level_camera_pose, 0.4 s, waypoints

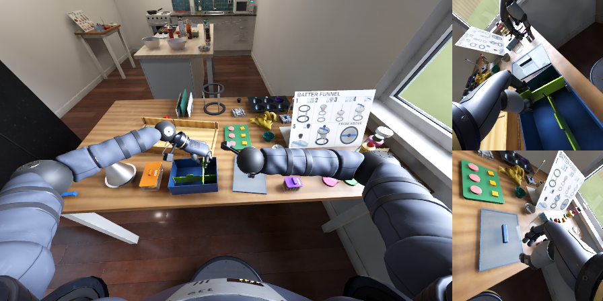R 119 512 334, 0 100 0, 64 0 77, 24, tips 15 28 124, 24 66 125, 7 66 126, -10 41 66, -22 39 59. L -102 547 400, 5 100 1, -100 5 -8, 0, tips 16 -40 124, 24 -53 126, 7 -53 125, -10 -43 56, -22 -42 51. Base. Head 0 49. Camera 638, 0 75 66, 100 0 0
R530628333500600500564500577024t500500500i500500500m500500500r500500500l500500500 L474637350505600501400505492000t500500500i500500500m500500500r500500500l500500500 B500500500 E500500

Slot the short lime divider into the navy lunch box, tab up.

R530628334500600500564500577024i500500501 L474643350505600501400505492000t501486495i498508497m499505497l501501501
